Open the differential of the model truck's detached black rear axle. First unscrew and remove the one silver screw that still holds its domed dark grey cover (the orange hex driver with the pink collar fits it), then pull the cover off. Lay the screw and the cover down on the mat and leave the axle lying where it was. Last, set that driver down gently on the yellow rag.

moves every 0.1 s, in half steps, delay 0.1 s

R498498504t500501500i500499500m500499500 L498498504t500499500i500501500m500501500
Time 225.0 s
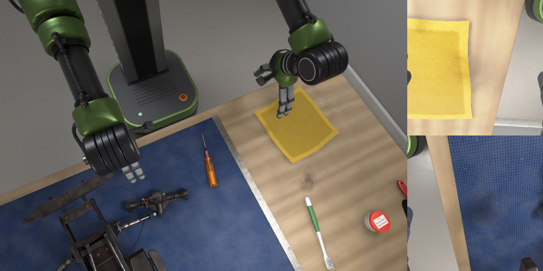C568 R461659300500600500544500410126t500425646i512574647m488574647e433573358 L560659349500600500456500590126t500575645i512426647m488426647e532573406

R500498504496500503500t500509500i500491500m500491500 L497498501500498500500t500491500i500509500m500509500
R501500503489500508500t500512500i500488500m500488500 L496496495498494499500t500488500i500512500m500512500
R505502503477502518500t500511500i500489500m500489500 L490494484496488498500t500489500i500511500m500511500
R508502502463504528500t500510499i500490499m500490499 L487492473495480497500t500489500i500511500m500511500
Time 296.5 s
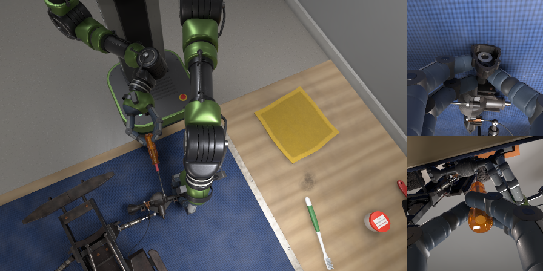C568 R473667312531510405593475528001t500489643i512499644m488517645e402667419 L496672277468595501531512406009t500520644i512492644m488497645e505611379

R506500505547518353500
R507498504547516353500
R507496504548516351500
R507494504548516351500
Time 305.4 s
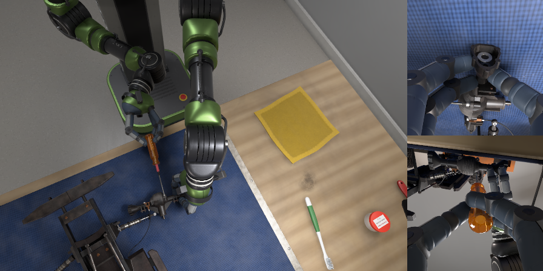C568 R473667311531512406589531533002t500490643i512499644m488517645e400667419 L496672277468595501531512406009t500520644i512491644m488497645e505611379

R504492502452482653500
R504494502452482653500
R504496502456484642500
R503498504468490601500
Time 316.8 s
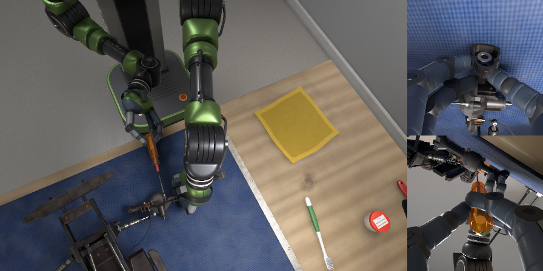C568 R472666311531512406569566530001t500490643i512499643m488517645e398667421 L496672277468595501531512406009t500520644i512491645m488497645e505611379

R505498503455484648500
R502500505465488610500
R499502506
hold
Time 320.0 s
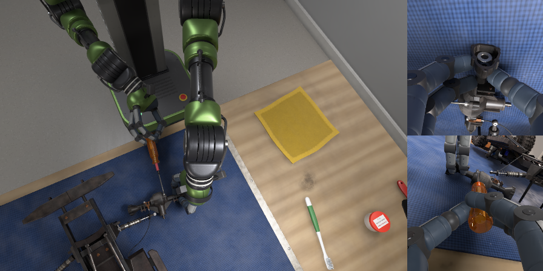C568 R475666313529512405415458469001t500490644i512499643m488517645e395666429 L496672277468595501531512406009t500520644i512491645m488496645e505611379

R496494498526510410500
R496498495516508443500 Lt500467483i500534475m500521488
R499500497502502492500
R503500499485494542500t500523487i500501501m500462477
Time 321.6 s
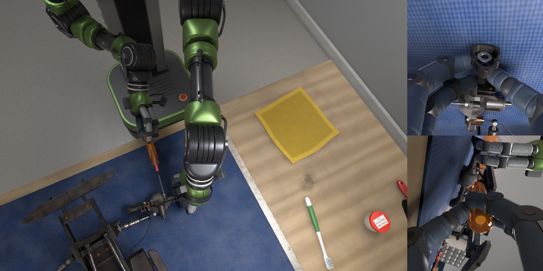C568 R473668312531510405546411505001t500490644i512499643m488517645e400667420 L496672277468595501531512406009t500520644i512491645m488496645e505611379

R497496501454484650500
R497496501454482650500i500497499
R499496502453482651500
R499496502453482651500
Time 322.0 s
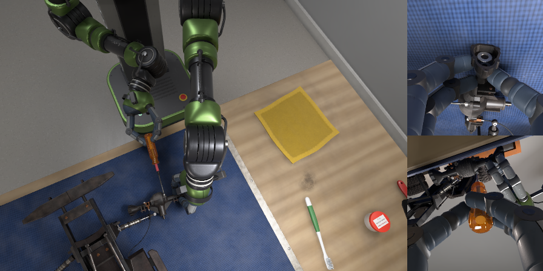C568 R472667312531511405595490530001t500490644i512499643m488517645e402667418 L496672277468595501531512406009t500520644i512491645m488496645e505611379

R502494501453482651500
R502494501453484651500
R504494502453484651500
R504496502454482650500
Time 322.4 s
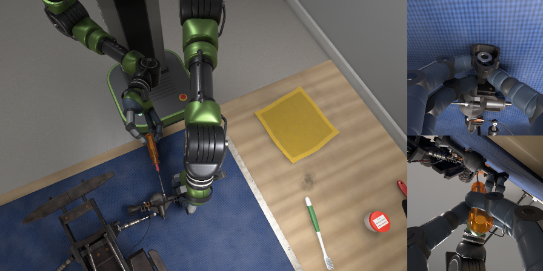C568 R472665312530512405564571529001t500490644i512499644m488517645e398667421 L496672277468595501531512406009t500520644i512491645m488496645e505611379

R505496503455482648500
R503500504464486617500
R499502506478492572500
hold
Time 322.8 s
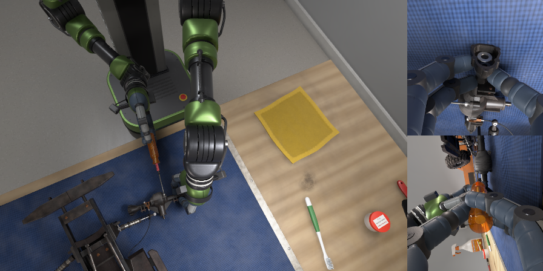C568 R473665312530512405499599512001t500490644i512499644m488517645e394666426 L496672277468595501531512406009t500520644i512491645m488496645e505611379

hold
Rt500525486i500499500m500461476
Rt500520490i500504502m500465479
Rt500517492i500505502m500466481
hold
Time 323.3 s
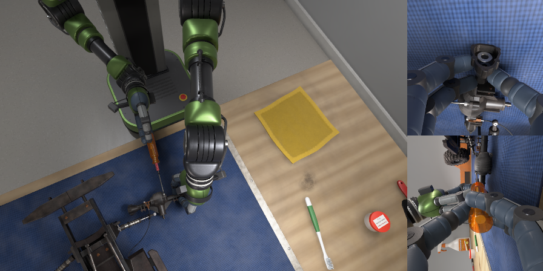C568 R473665312530512405485599508002t500489644i512500644m488517645e393666428 L496672277468595501531512406009t500520644i512491645m488496645e505611379

R501498503506502485500t500518491i500504501
R499498502516506443500
R497500501530512398500
R497504501540516370500
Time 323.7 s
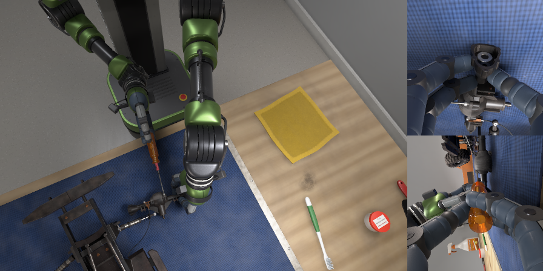C568 R473665312530511405502599513002t500489644i512500644m488517645e394666427 L496672277468595501531512406009t500520644i512491645m488496645e505611379

R496508503545518357500t500521489i500502501m500464478
R498510504547518353500t500525486i500499500m500462476
R500508504547520353500t500528483i500496498m500460474
R501508503549518354500m500459473
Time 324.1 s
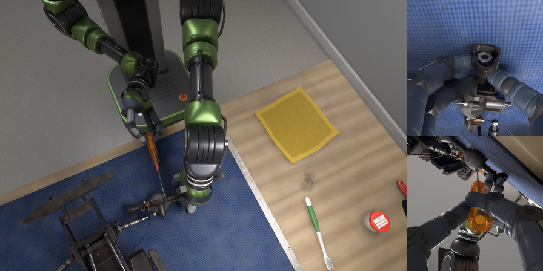C568 R472666312531510406573561531002t500490644i512499643m488517645e397667422 L496672277468595501531512406009t500520644i512491645m488496645e505611379

R503506504549518354500
R504508505547518353500
R506506505548518351500
R507504504548518351500
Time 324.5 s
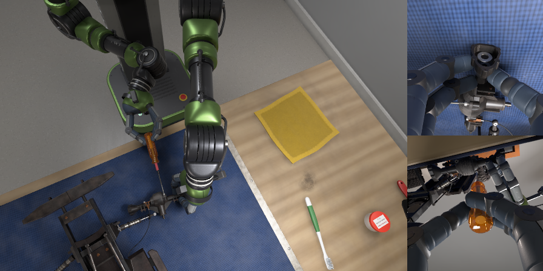C568 R472667312530510405593477528001t500490644i512499643m488517645e401667419 L496672277468595501531512406009t500520644i512491645m488496645e505611379

R507500504548516351500
R509498505547516353500
R508498506547516353500
R506496505548516351500
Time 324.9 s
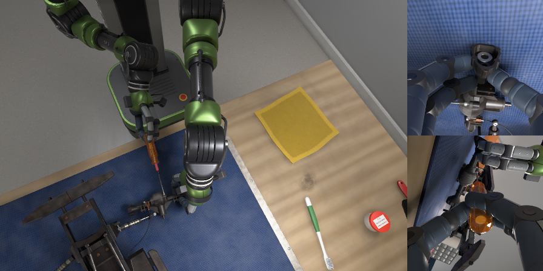C568 R473667313530510405544410504001t500490644i512499643m488517645e401667420 L496672277468595501531512406009t500520644i512491645m488496645e505611379

R506494505546516350500
R504492505546516350500
R504492505546516350500
R501492503546516350500
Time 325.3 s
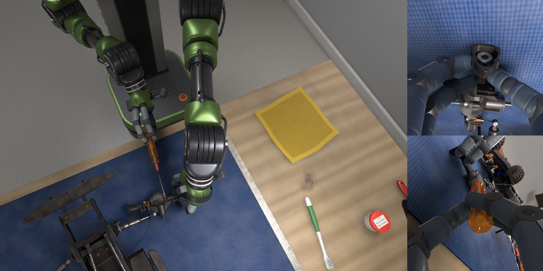C568 R475667313529511405462410478001t500490644i512499643m488517645e397667424 L496672277468595501531512406009t500520644i512491645m488496645e505611379

R499492502543516356500
R497490501540514367500
R497492501536514379500
R496494498528512402500
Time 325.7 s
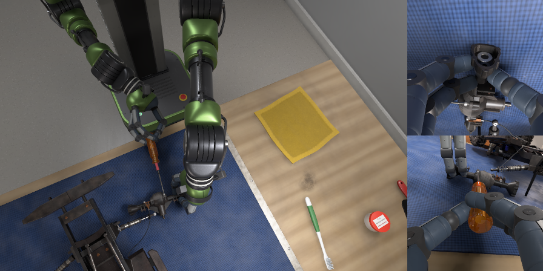C568 R475666313529512405409472468001t500490644i512499643m488517645e394666431 L496672277468595501531512406009t500520644i512491645m488496645e505611379

R497498496518508439500
R500498496503502486500
R503500499488494536500t500524487i500501501m500462476
R504500502475490575500t500519491i500505503m500465480
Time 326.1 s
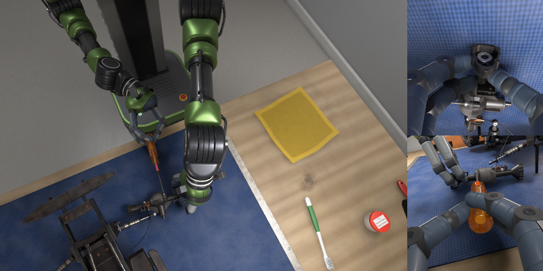C568 R475666312529512405404503471001t500490644i512499643m488517645e394665432 L496672277468595501531512406009t500520644i512491645m488496645e505611379

R502502501466488604500t500521489i500503502m500464478
R500506500461486626500t500525486i500499499m500462476
R497506501457486640500t500528482i500495497m500460473
R496504500455484648500t500528483
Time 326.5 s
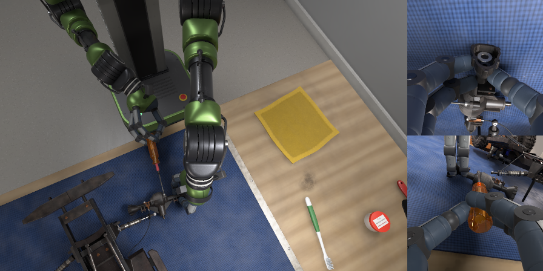C568 R475666313530511405422446469002t500489644i512499644m488517645e395666430 L496672277468595501531512406009t500520644i512491645m488496645e505611379

R494504499454484650500i500497499 Li500535474
R494502499456484650500
R494500499456484650500
R494498499453484651500
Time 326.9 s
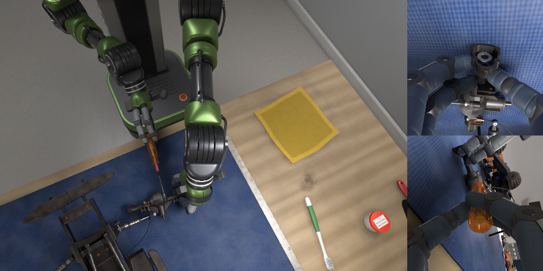C568 R474667313530510405493401487001t500490644i512499644m488517645e398667424 L496672277468595501531512406009t500520644i512491645m488496645e505611379

R494498499453484651500
R496498500453484651500
R496496500453484651500
R497496501453484651500
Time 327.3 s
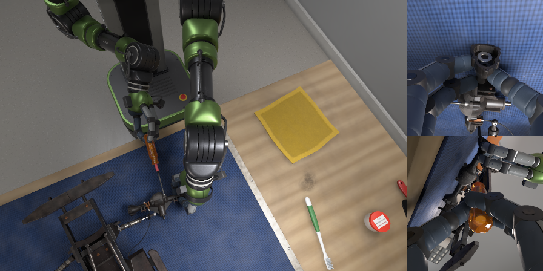C568 R473667312531511405569429515001t500490644i512499644m488517645e401667419 L496672277468595501531512406009t500520644i512491645m488496645e505611379

R497496501455484652500
R499494502453484651500
R500494500453484651500
R502494501453482651500
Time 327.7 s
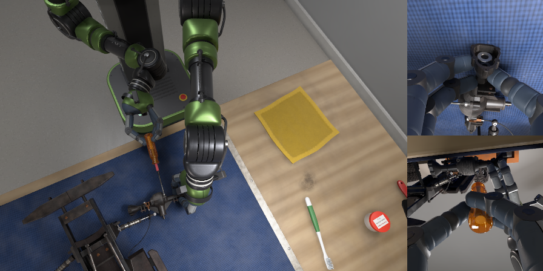C568 R472667312530511405594510532001t500490644i512499644m488517645e401667419 L496672277468595501531512406009t500520644i512491645m488496645e505611379

R502494501453482651500
R504494502453482651500
R504496502453482651500
R505498503454482650500
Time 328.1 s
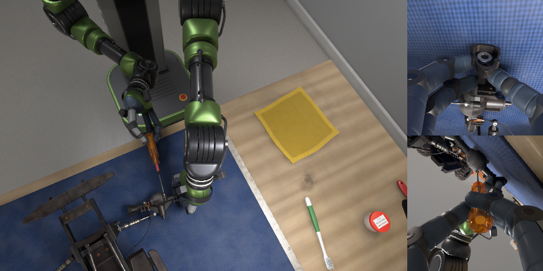C568 R472665312530512405557577528001t500490644i512499644m488517645e397667422 L496672277468595501531512406009t500520644i512491645m488496645e505611379

R503500504462486620500
R499502506476492576500
R499502506
hold
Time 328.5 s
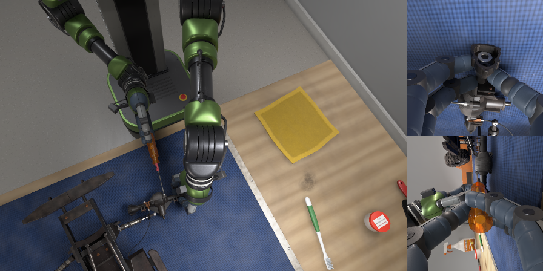C568 R473665312530512405488599509001t500490644i512499644m488517645e394666427 L496672277468595501531512406009t500520644i512491645m488496645e505611379

Rt500525485i500499499m500461475
Rt500520490i500504502m500464479
Rt500517492i500505502m500467481
hold
R499498502504502488500
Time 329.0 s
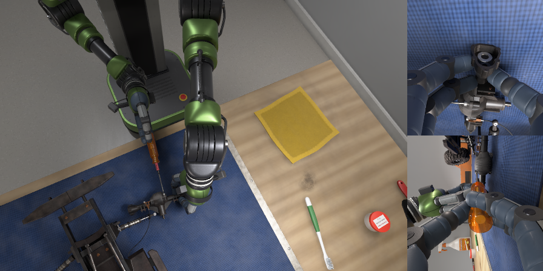C568 R473665312530512405486599508002t500489644i512500644m488517645e393666428 L496672277468595501531512406009t500520644i512491645m488496645e505611379

R499498502516506447500
R497500501530512403500
R497504501540516372500
R497508501544518358500t500520490i500503501m500465479
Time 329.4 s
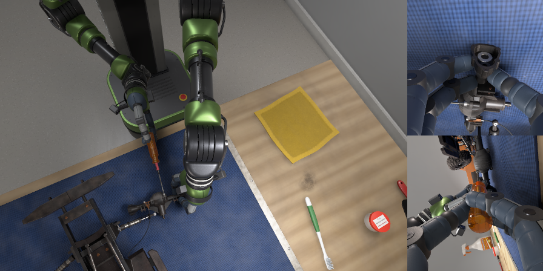C568 R473665312531511405519597517002t500489644i512500644m488517645e394666426 L496672277468595501531512406009t500520644i512491645m488496645e505611379

R498508504546518355500t500524487i500499500m500463477
R500508504547518353500t500527484i500497498m500461474
R501508503547518353500t500528483i500495498m500459474
R503508504548518351500i500496498m500459473
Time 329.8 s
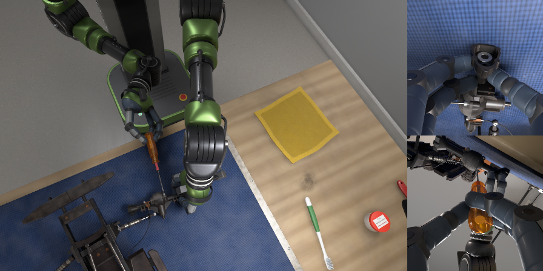C568 R472666312531510405584544532001t500490644i512499643m488517645e398667421 L496672277468595501531512406009t500520644i512491645m488496645e505611379

R504508505550518352500
R506504505549518354500
R507502504547516353500
R507502504547516353500
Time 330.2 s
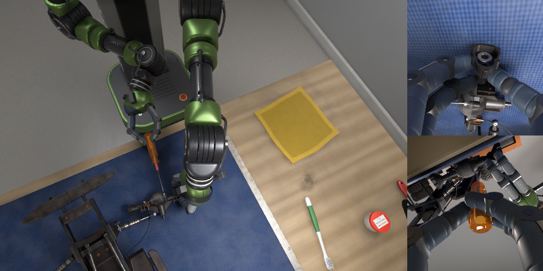C568 R473667313530510405588458523001t500490644i512499643m488517645e401667419 L496672277468595501531512406009t500520644i512491645m488496645e505611379

R507500504548516351500
R508498506548516351500
R508494506548516351500
R506494505546516350500
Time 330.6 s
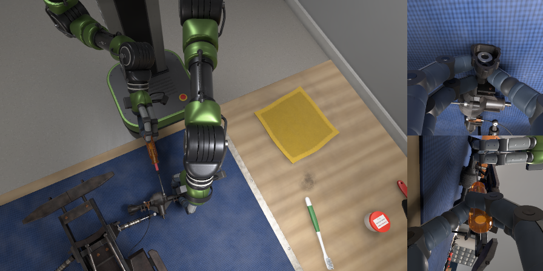C568 R474667313530510405537407501001t500490644i512499643m488517645e400667420 L496672277468595501531512406009t500520644i512491645m488496645e505611379

R504492505546516350500
R503492504546516350500
R503492504546516350500
R501492503544516354500
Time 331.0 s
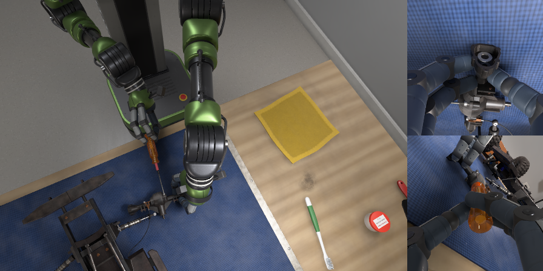C568 R475667313529511405454414476001t500490644i512499643m488517645e396667426 L496672277468595501531512406009t500520644i512491645m488496645e505611379

R499490502541516366500
R496492500536514379500
R495494497529512400500
R496498495518508435500
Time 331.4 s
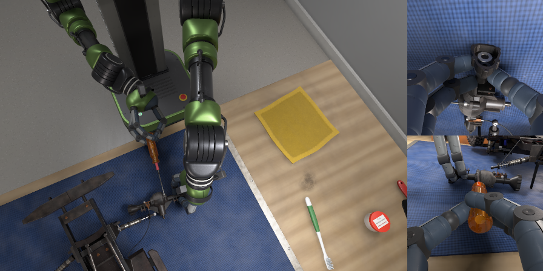C568 R475665313530512405406487469001t500490644i512499643m488517645e394666432 L496672277468595501531512406009t500520644i512491645m488496645e505611379

R500498496506502480500
R503500499488496532500t500525486i500501500m500462476
R504500502477490571500t500519490i500505502m500465479
R504502502467488602500t500521489i500503501m500464478
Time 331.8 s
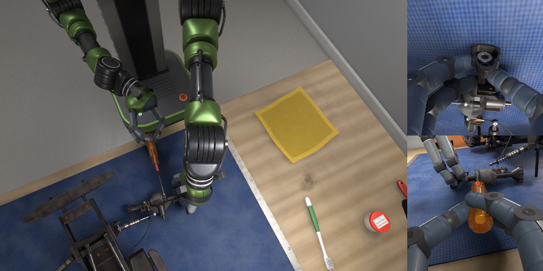C568 R475666313530511405405495470002t500490644i512499643m488517645e394665432 L496672277468595501531512406009t500520644i512491645m488496645e505611379

R502504501462486625500
R497506501458486638500
R496504500456486646500t500525486i500499500m500462476
R494504499454484650500t500528483i500496498m500460474
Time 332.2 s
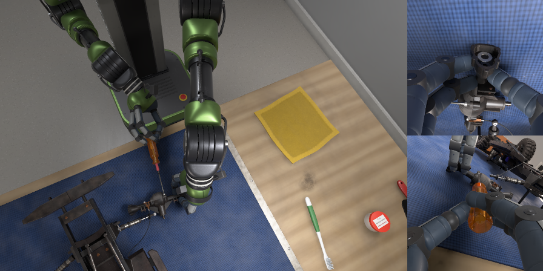C568 R475666313530511405427439470002t500489644i512500644m488517645e395666429 L496672277468595501531512406009t500520644i512491645m488496645e505611379

R494502499454484650500
R494502499456484650500
R494500499455484652500
R494498499455484652500
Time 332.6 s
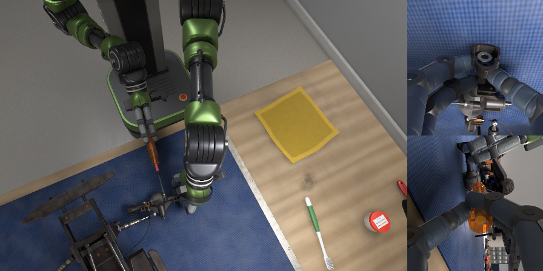C568 R474668312530510405512401493001t500490644i512499643m488517645e398667422 L496672277468595501531512406009t500520644i512491645m488496645e505611379

R496498500453484651500
R496498500454484650500
R497496501454484650500
R497496501455484652500
